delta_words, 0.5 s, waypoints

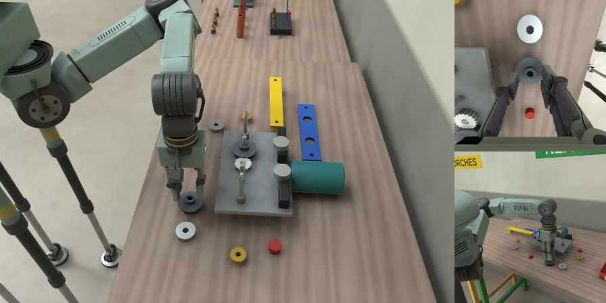R -90 608 495, 0 100 0, -100 0 8, 36. Base. Camera 670, -1 71 71, 100 1 0

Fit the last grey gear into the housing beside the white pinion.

R down 20 tipaway 0 B500500500
